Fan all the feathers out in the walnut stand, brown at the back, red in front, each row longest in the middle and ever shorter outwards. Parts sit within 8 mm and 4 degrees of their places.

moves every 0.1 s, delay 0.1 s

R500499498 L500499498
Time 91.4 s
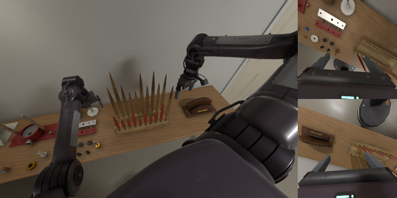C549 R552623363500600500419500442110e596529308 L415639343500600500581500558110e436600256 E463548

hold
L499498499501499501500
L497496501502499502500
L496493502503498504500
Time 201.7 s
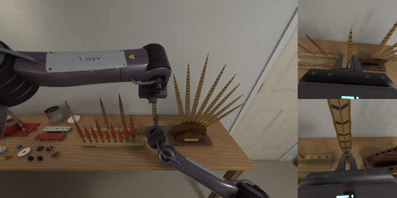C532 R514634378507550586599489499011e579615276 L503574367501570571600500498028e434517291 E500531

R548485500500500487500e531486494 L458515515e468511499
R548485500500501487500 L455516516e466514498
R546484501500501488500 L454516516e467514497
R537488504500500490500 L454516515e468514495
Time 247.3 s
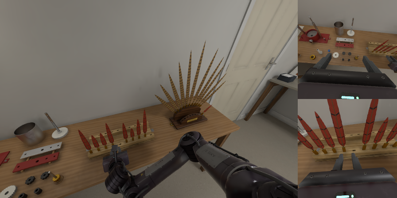C536 R451649332470550582594502533026e545604310 L372585273477571567594500533100e388573164 E480535

R454502486
R460503493
R472504505
R483505516
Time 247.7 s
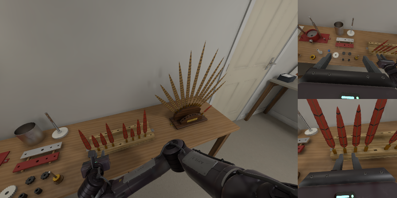C536 R431650329472550582595500533026e527607303 L372585273477571567594500533100e388573165 E480535

R491506519
R496505516
R499502509
R501500503
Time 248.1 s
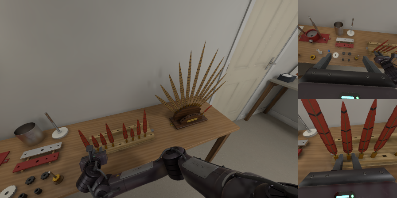C536 R427653336472550582595500533026e526612298 L372585273477571567594500533100e388573164 E480535

hold
hold
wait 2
R502499500
R503499500
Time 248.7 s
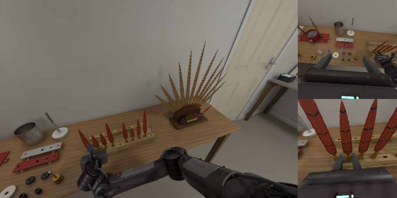C536 R427653337471550582594500533026e527612298 L372585273477571567594500533100e388573164 E480535

hold
hold
hold
R501499499500500500481
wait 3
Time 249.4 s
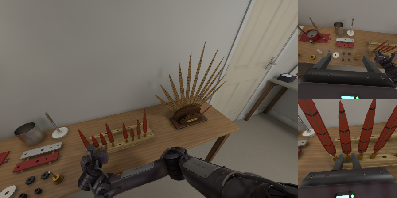C536 R428653337471550582594500533026e527612298 L372585273477571567594500533100e388573164 E480535

hold
R500499499
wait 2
R500495499500500500504
R500487499
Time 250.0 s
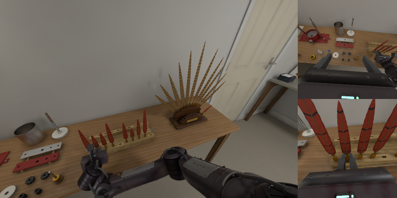C536 R428653337472550582594500533011e527612298 L372585273477571567594500533100e388573164 E480535

R501478498
R501471497e499492508
R504471490e497488510
R510478479
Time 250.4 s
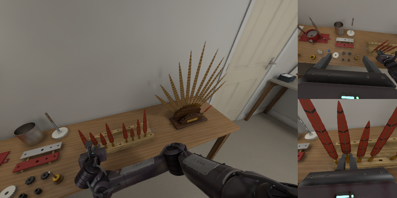C536 R428644336472550582594500533011e527609301 L372585273477571567594500533100e388573164 E480535

R518487479500500501500
R527494490500500502500
R537497504499501502500
R546498514499501503500
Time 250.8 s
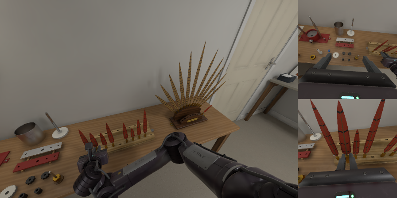C536 R434638329470550581594502534011e529601309 L372585274477571567594500533100e388573165 E480535

R550499519499500504500e551501509
R551499520499500504500e559510500
R551499520499501504500e565515490
R550499520499501504500
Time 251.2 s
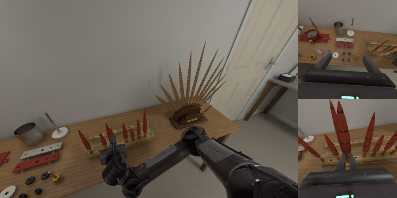C536 R455638336468550580594507533011e551600312 L372585273477571567594500533100e388573164 E480535

R550499521499500504500
R550498521499500504500
R551498520499500504500
R550499520499500504500
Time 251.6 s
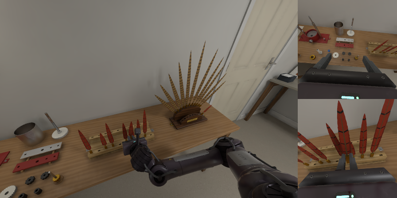C536 R476637346465550580594513532011e581604301 L372585273477571567594500533100e388573164 E480535

R550499520498500504500
R550499520498499504500
R550499520498499504500
R550499520499500504500
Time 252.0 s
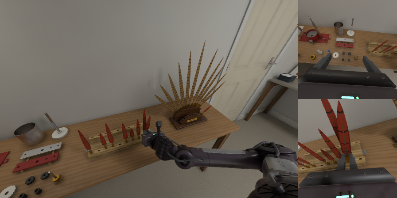C536 R501637355461549578592521533011e608588287 L371585273477571567594500533100e387573164 E480535

R550499520499501504500
R550499521498500504500
R550499521498500504500
R550498520499500504500
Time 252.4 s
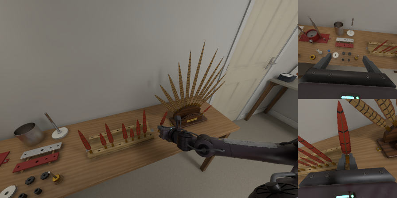C536 R520637363459549577591526532011e616574282 L371585273477571567594500533100e387573164 E480535

R550498520499500504500
R550498520499500504500
R550498521499500504500
R549498521499500504500
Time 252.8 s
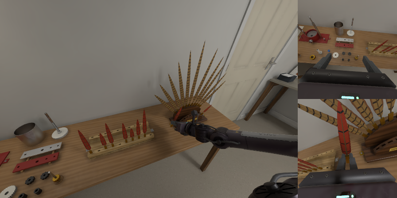C536 R541636372456548576589533531011e620561277 L371585274477571567594500533100e387573164 E480535

R549499520498501504500
R550499520498501504500
R550498520499500504500
R549498520499500503500
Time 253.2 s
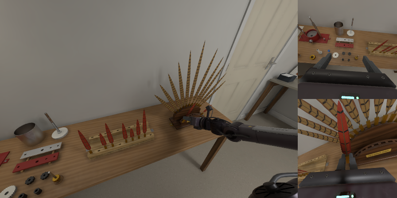C536 R563636381453547575587539530011e620556275 L371585274477571567594500533100e387573164 E480535

R549499519499500503500
R548498520499500504500
R548498520499500504500
R549498520499501504500
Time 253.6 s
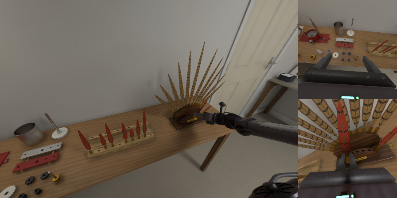C536 R585636390450545574584545530011e620559276 L371585274477571567594500533100e387573164 E480535

R542499519499501503500
R530499519499500502500
R515501519499500501500
R499504519
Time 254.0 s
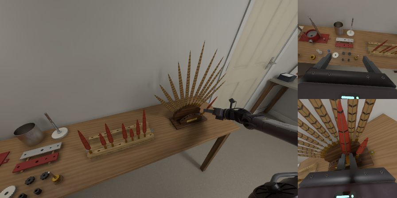C536 R603636399448544573582549529011e617568280 L371585273477571567594500533100e387573164 E480535

R491506514
R491507505
R495505499
R498502498
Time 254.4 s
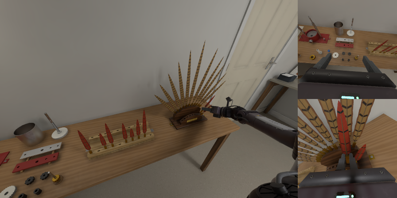C536 R601639405448544573582550528011e614575284 L371585273477571567594500533100e387573164 E480535

hold
hold
hold
hold
hold
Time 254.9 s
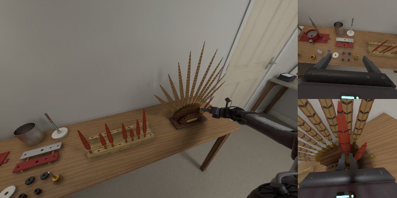C536 R601640405448544573582550528011e614575285 L371585273477571567594500533100e387573164 E480535

R498498498
hold
hold
hold
R500500497
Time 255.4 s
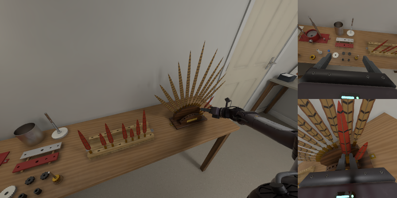C536 R601639405448544573582550528011e614575285 L371585273477571567594500533100e387573164 E480535

R499501497
R499502497
R498503498
R496504498
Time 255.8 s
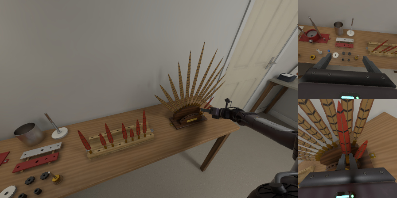C536 R600640404448544573582550528011e614575284 L371585273477571567594500533100e387573164 E480535

R496504497
R497503497
hold
hold
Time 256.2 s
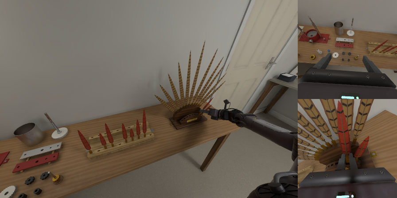C536 R599642404448544573582550528011e614576284 L371585273477571567594500533100e387573164 E480535

hold
R498502498
R496506497
R494508496
R494508496
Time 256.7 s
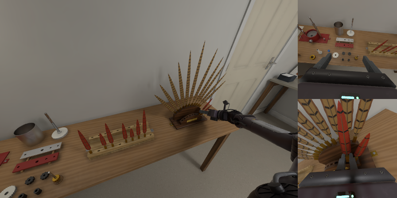C536 R598645403448544573582550528011e614577284 L371585273477571567594500533100e387573164 E480535

R496505497
R498501498500500501510
R498500498500500500504
hold
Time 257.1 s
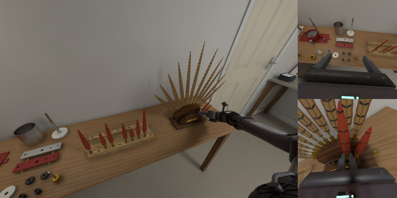C536 R597646403448544573582550528011e613577284 L371585273477571567594500533100e387573164 E480535

hold
R501500497
R504498492
R506495485
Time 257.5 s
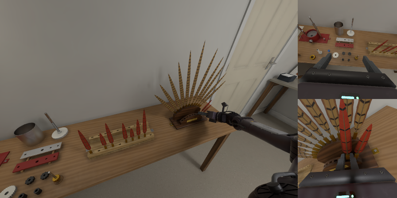C536 R597647402448544573582550528015e614577284 L371585273477571567594500533100e387573164 E480535

R505493477
R497493472501500499511
R479496473502500497500
R462500476502500495500
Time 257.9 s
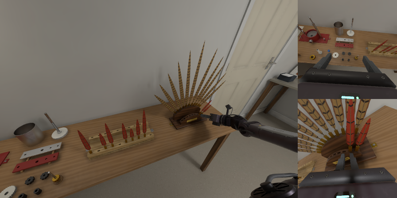C536 R597645392449545574583548528015e618569279 L371585273477571567594500533100e387573164 E480535

R453501478502499494500
R450501478502499494500
R450501477502500494500
R450501476503500494500
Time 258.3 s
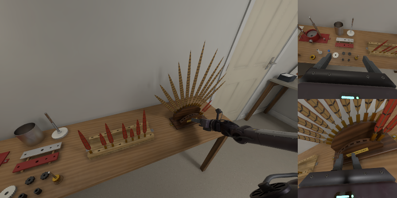C536 R573646382453547575587539530026e620560276 L371585274477571567594500533100e387573164 E480535

R451501477503500494500
R451501477502500495500
R450501477502500495500
R450502477502500494500
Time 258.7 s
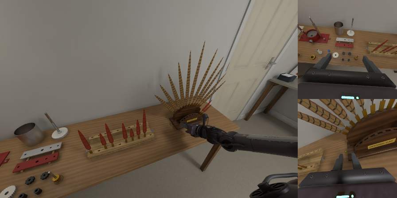C536 R554646374457548577590531531026e620561277 L371585274477571567594500533100e387573164 E480535

R451501477503499494500
R451501478503499494500
R451502477502500494500e490532510
R451501477502500494500
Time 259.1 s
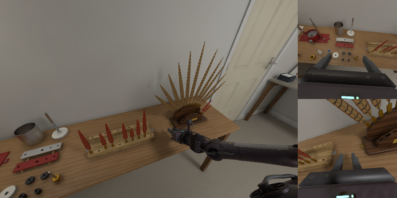C536 R533647364462549578592521532026e618571279 L371585274477571567594500533100e387573164 E480535

R451500478503500494500
R451502477502500494500
R451502477502500495500
R451501477503500495500
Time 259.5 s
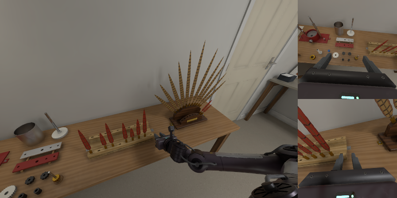C536 R511648355466550580594511533026e611588283 L371585274477571567594500533100e387573165 E480535

R451502477503500494500
R451502478502500494500
R450502480502500495500
R450502482502500497500
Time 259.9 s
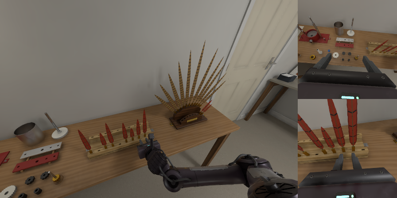C536 R489649346470550581594503533026e591610287 L371585274477571567594500533100e387573165 E480535

R453502487501500498500
R458503494
R471504506
R483505516
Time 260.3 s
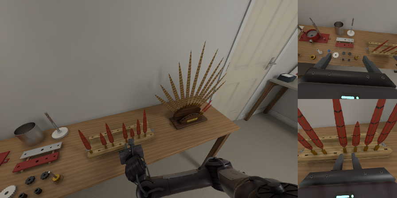C536 R468651343472550582594499533026e565621291 L372585273477571567594500533100e388573165 E480535

R491505519
R495504516
R499502509
hold
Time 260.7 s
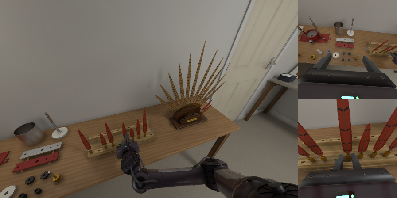C536 R465652350472550582595500533026e563621291 L372585273477571567594500533100e387573164 E480535

R501499499
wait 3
R502499500
R503499500
hold
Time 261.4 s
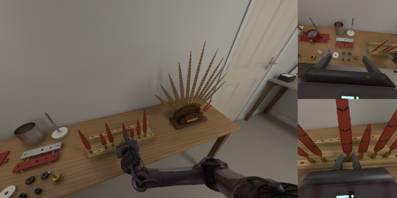C536 R465653350472550582594500533026e564621291 L372585273477571567594500533100e388573164 E480535

hold
hold
R501499500500500500481
hold
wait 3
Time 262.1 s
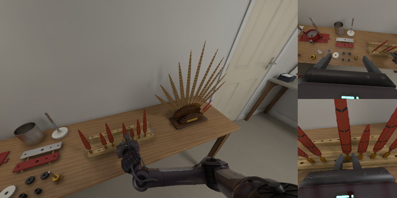C536 R465652350472550582594500533026e564621291 L372585273477571567594500533100e388573165 E480535

hold
hold
hold
R500496499
R501488499500500501504
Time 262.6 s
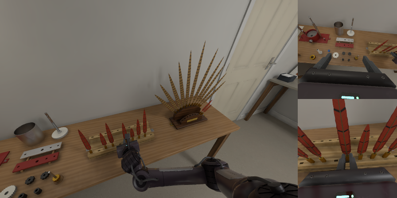C536 R465652350472550582594500533011e564621291 L372585273477571567594500533100e388573164 E480535

R501478498e500491511
R501471497e501483521
R504472490e500476528
R509478479e497470533
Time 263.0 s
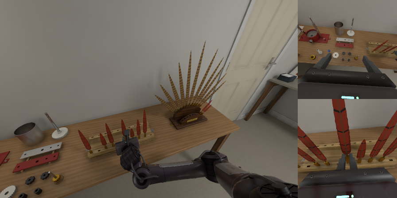C536 R465643349471550582594500533011e564617296 L372585273477571567594500533100e388573164 E480535

R518487479e502468529
R527493490500500501500e519475516
R536496503499500502500e543489494
R545497513498500503500
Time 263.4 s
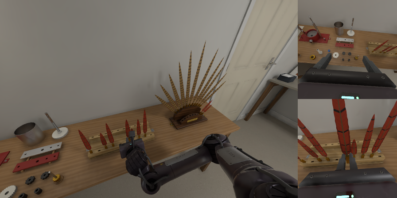C536 R474638343470550582594501533011e568604307 L372585273477571567594499533100e388573164 E480535

R550497519499500504500
R550497521499500504500e564484463
R549497521499500504500
R549498520499500503500
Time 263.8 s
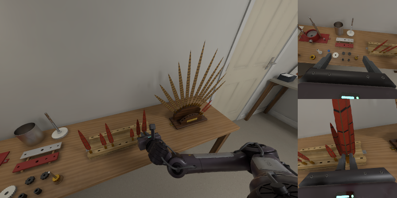C536 R494637352469550581594507532011e595600294 L371585273477571567594500533100e387573164 E480535

R549498520498499503500
R550498521498499504500
R550498521498500504500
R550497521499501503500
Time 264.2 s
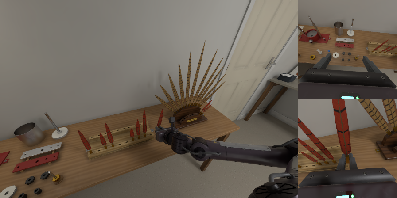C536 R516636361465550580593513533011e613582284 L371585273477571567594500533100e387573164 E480535

R549496521499501503500
R549497521499500504500
R549497521498500504500
R550497521499500503500
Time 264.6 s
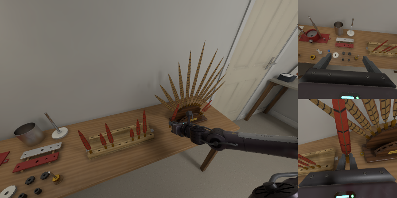C536 R538635370463549579593519532011e619564278 L371585274477571567594500533100e387573164 E480535

R549496521499500503500
R549496521499500504500
R549497521499500504500
R549497520499500503500
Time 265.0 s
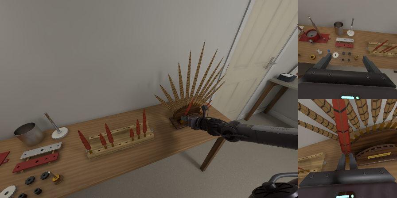C536 R559634379460549578592524532011e620554275 L371585274477571567594500533100e387573164 E480535

R549497520499500503500
R549497521499501503500
R549497521499501503500
R548497521499500503500
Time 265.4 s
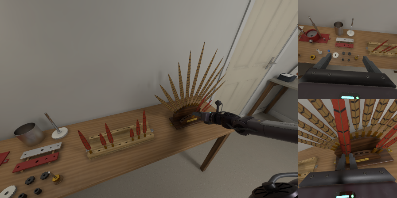C536 R581633388458548577590530531011e620553274 L371585274477571567594500533100e387573164 E480535

R541497520499500503500
R529498520499500502500
R514500519499500501500
R500504518
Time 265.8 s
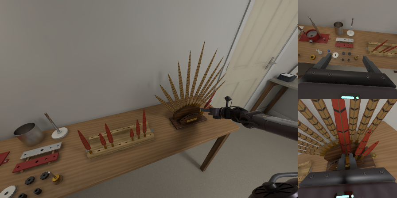C536 R597632397455548576589534531011e619559277 L371585273477571567594500533100e387573164 E480535

R493507514500501500500
R493508506
R496506500
hold
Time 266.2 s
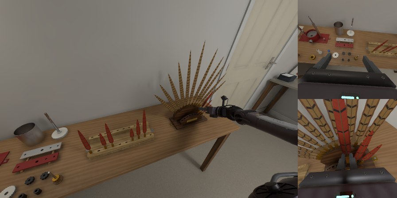C536 R595636402456548576589534530011e618567280 L371585273477571567594500533100e387573164 E480535

hold
hold
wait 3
R499498498
hold
